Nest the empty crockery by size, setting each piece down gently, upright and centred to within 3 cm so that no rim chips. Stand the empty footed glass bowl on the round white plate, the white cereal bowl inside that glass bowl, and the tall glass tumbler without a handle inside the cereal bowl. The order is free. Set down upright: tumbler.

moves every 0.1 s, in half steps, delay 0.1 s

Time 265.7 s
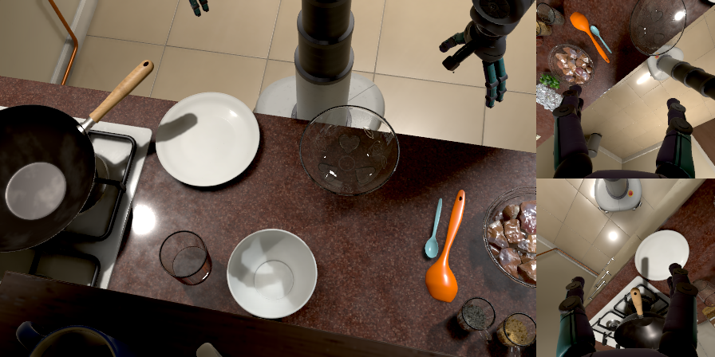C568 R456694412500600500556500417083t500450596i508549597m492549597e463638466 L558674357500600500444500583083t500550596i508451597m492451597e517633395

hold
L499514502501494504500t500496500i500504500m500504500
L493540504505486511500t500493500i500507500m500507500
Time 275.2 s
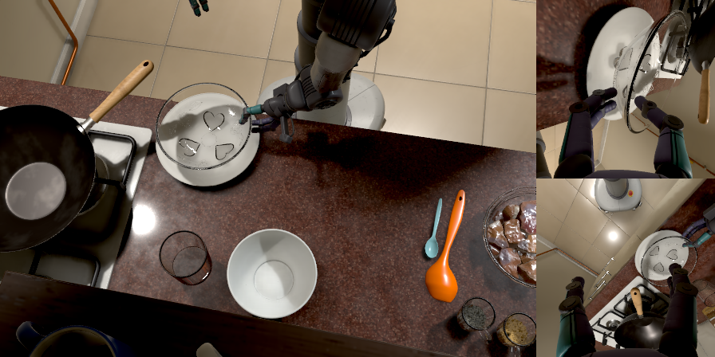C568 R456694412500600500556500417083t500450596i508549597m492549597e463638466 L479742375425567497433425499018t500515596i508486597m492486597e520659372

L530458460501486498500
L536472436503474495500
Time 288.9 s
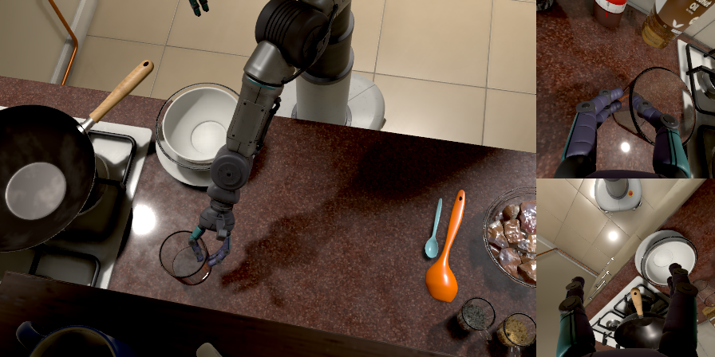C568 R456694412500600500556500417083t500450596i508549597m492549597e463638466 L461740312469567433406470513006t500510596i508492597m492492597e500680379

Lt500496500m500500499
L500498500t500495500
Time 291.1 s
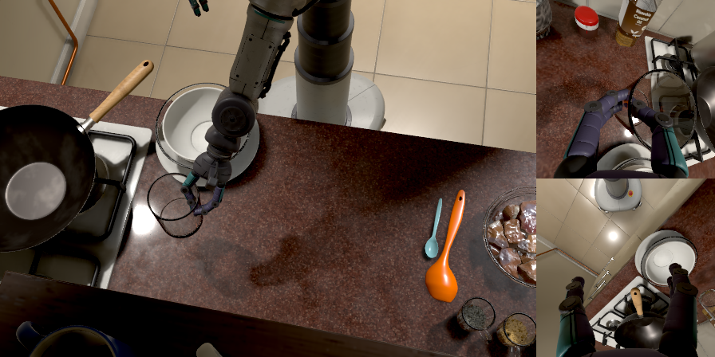C568 R456694412500600500556500417083t500450596i508549597m492549597e463638466 L461714327457569442410471532000t500504595i508499596m492495596e504650387

L503498570503534497500
L503498568503536497500
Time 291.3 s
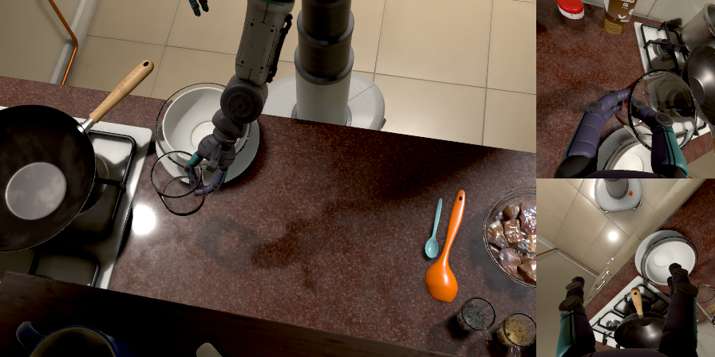C568 R456694412500600500556500417083t500450596i508549597m492549597e463638466 L462714335451571449415471543000t500504595i508499596m492495596e503646391

L503498568506536498500
L501498568506534498500
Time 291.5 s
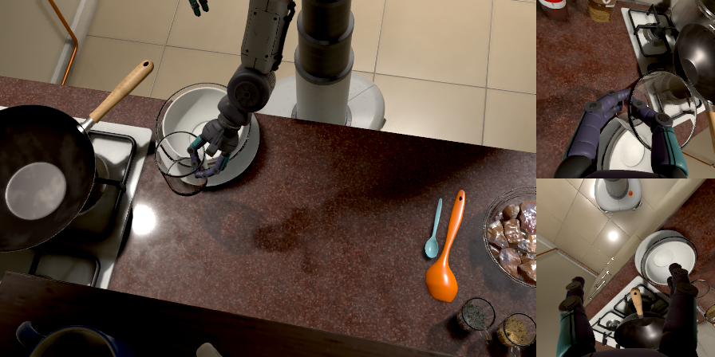C568 R456694412500600500556500417083t500450596i508549597m492549597e463638466 L462714342445572457421472554000t500504595i508499596m492495596e503643394

L502500570504534499500
L503506570504534499500
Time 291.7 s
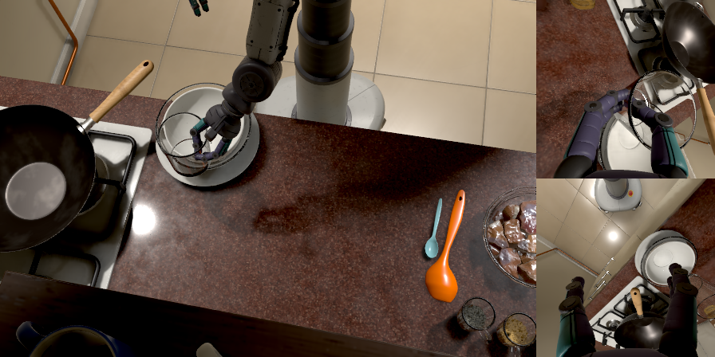C568 R456694412500600500556500417083t500450596i508549597m492549597e463638466 L462714350441573466428471563000t500504595i508499596m492495596e505641395

L502516566504532499500
L502534556504526499500
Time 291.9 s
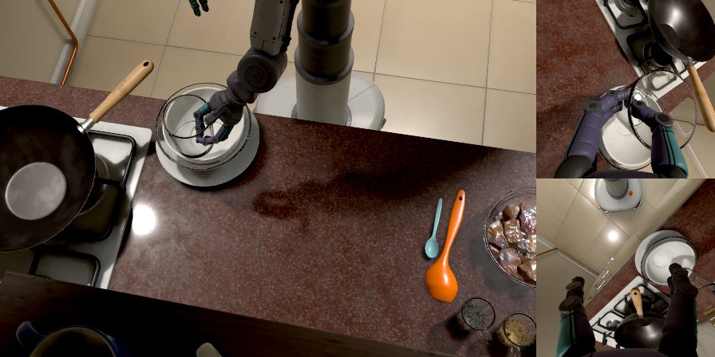C568 R456694412500600500556500417083t500450596i508549597m492549597e463638466 L462715357437574475437471572000t500504595i508499596m492495596e505639397

L502548543503522497500i500525481m500530475
L501554527501514498500
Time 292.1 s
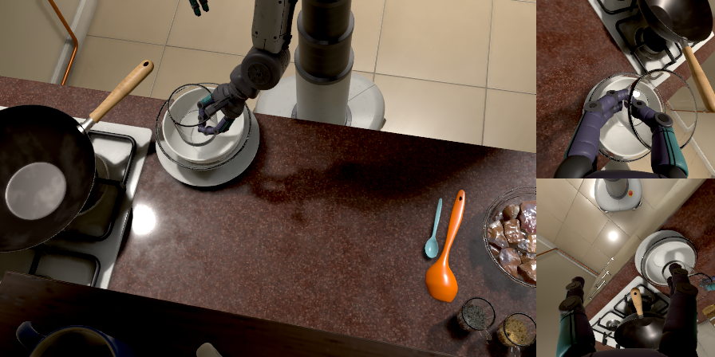C568 R456694412500600500556500417083t500450596i508549597m492549597e463638466 L462719363436575481443470577000t500504595i508499596m492495596e503640398

L501552512502506499500
L501544504
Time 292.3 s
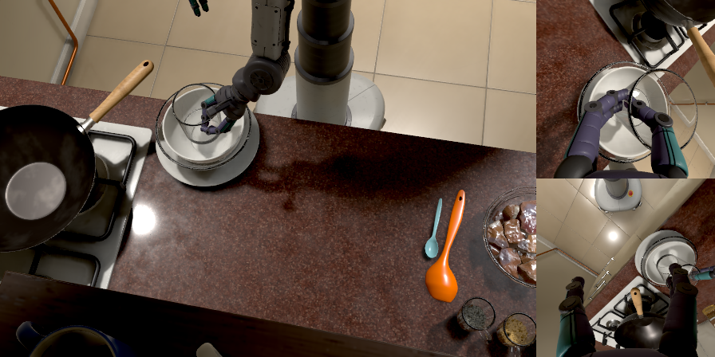C568 R456694412500600500556500417083t500450596i508549597m492549597e463638466 L462725365436575484446471579000t500504595i508499596m492495596e500643397

L500536500
L500526500
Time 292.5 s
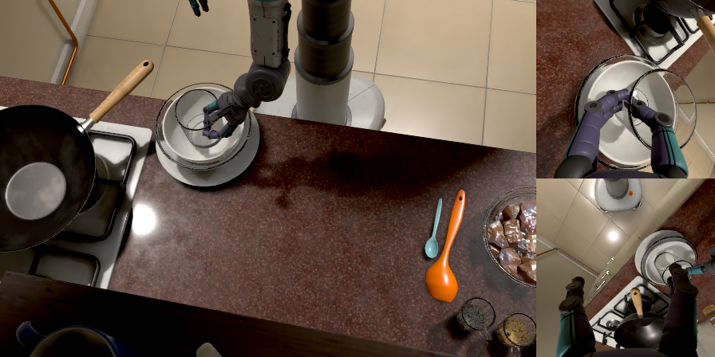C568 R456694412500600500556500417083t500450596i508549597m492549597e463638466 L462730366436575485447470579000t500504595i508499596m492495596e498647396

L502518501
L502508501
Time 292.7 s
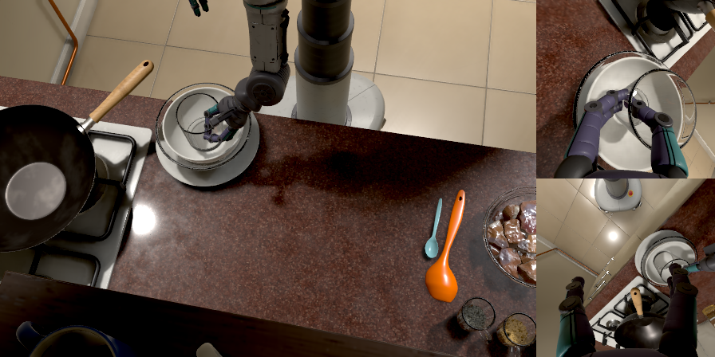C568 R456694412500600500556500417083t500450596i508549597m492549597e463638466 L462733365436575485447470579000t500504595i508499596m492495596e496650395

hold
hold
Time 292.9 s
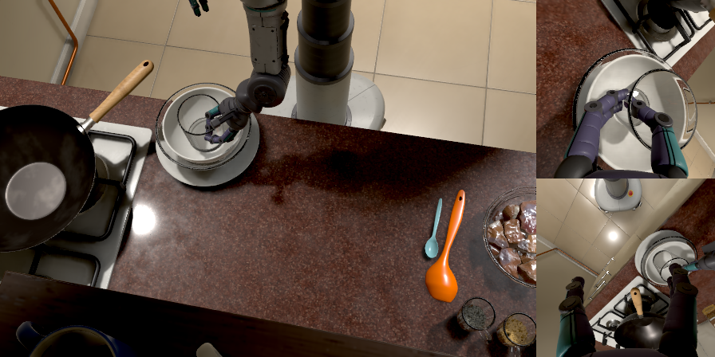C568 R456694412500600500556500417083t500450596i508549597m492549597e463638466 L462734365436575485447470579000t500504595i508499596m492495596e496651395

L500502500t500476480i500519487m500525483
Lt500491495i500507497m500510496
L501502502t500501500i500500501m500500501
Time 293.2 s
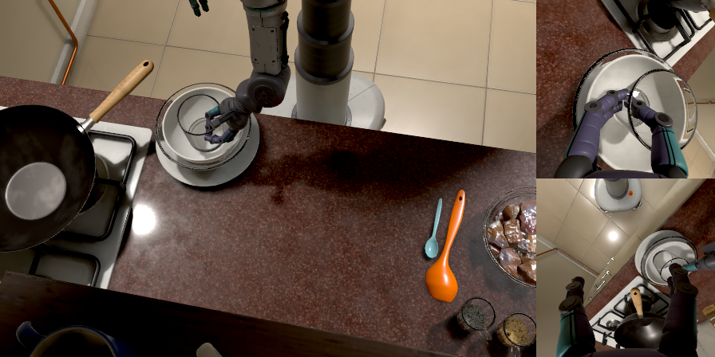C568 R456694412500600500556500417083t500450596i508549597m492549597e463638466 L462734365436575485447470579000t500504595i508499596m492495596e496651395

Li500499500m500499500
hold
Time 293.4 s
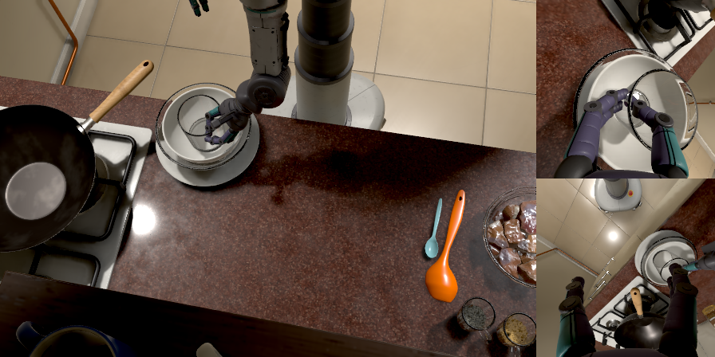C568 R456694412500600500556500417083t500450596i508549597m492549597e463638466 L462734365436575485447470579000t500505595i508498597m492494597e496651395

Lt500500499i500500499m500500499
L501498502t500503500i500498499m500498499
L501494502t500508500i500491499m500494499
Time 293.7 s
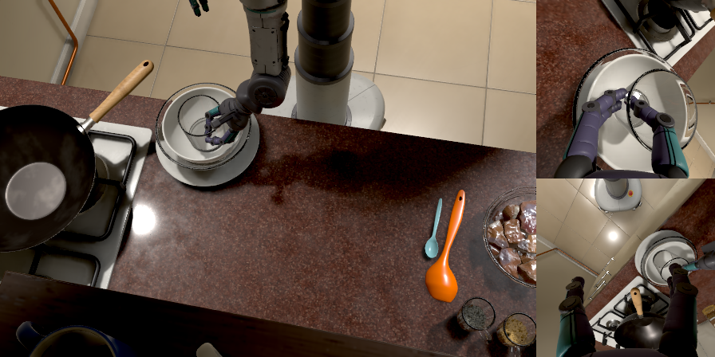C568 R456694412500600500556500417083t500450596i508549597m492549597e463638466 L462734365436575485447470579001t500506595i508496597m492493597e496652395

L502486501t500510500i500487499m500491499
L505480503t500507501i500489500m500493500
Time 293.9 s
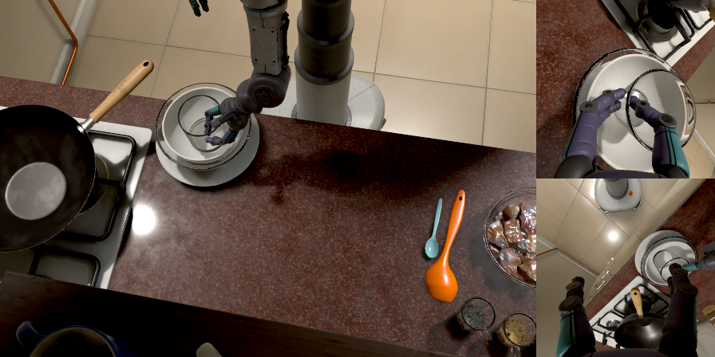C568 R456694412500600500556500417083t500450596i508549597m492549597e463638466 L462734366436575485447470579005t500509595i508494596m492491597e496651395

L504484501i500495501m500496501
Lm500499501
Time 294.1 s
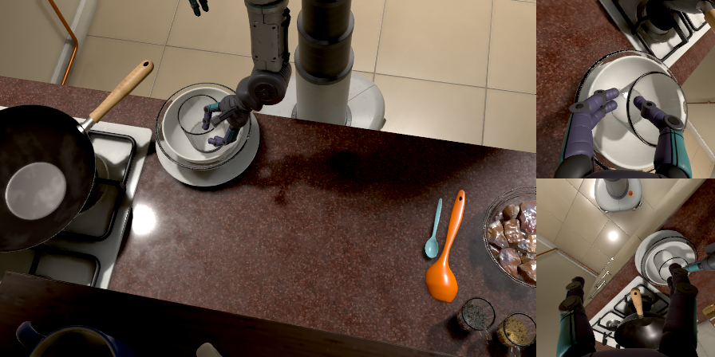C568 R456694412500600500556500417083t500450596i508549597m492549597e463638466 L463732366436575485447470579018t500515595i508486596m492486596e497649395

hold
Lm500501500
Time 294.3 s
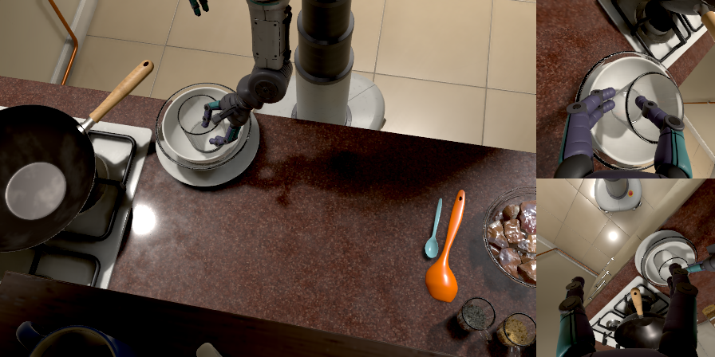C568 R456694412500600500556500417083t500450596i508549597m492549597e463638466 L463731366436575485447470579020t500516596i508485597m492484597e497649396

L502494501t500502500i500498500m500499500
L504470501t500505500i500495500m500495500
L507444502t500509500i500491500m500492500
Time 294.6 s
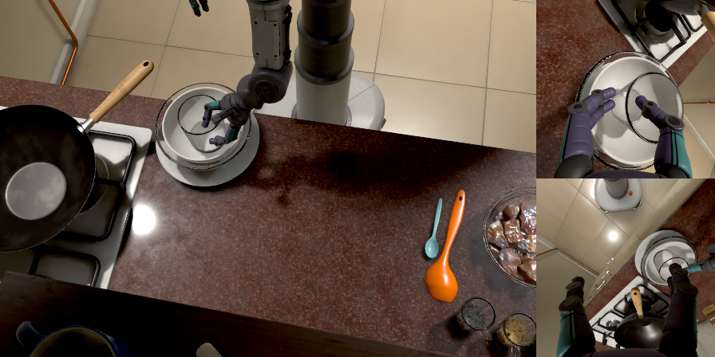C568 R456694412500600500556500417083t500450596i508549597m492549597e463638466 L463730366436575485447470579020t500516596i508485597m492484597e497648396

L518428505t500511500i500489500m500489500
L529424506t500512500i500488500m500488500
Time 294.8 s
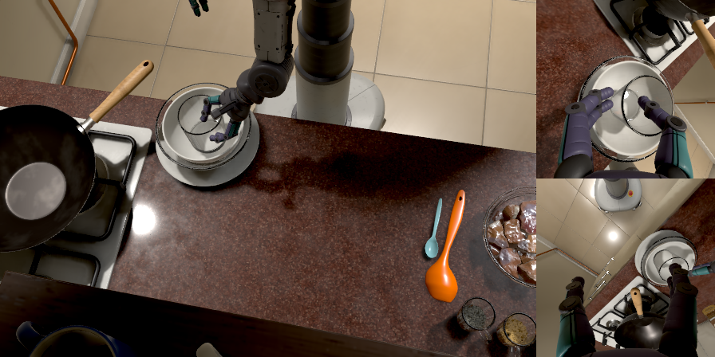C568 R456694412500600500556500417083t500450596i508549597m492549597e463638466 L464725366436575485447470579028t500520596i508481597m492481597e500643397

L538430508t500512500i500488500m500488500
L543442511t500510500i500490500m500489500
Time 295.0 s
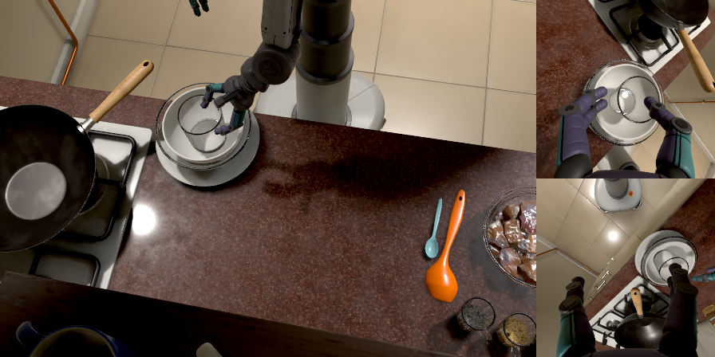C568 R456694412500600500556500417083t500450596i508549597m492549597e463638466 L467716367436575485447470579041t500527596i508474597m492474597e506637399

L538456510
L529470506
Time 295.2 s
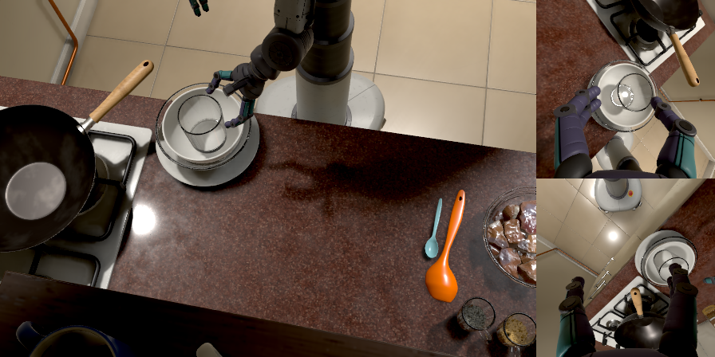C568 R456694412500600500556500417083t500450596i508549597m492549597e463638466 L471710368436575485447470579055t500534596i508468597m492468597e513631402

L516484504
hold
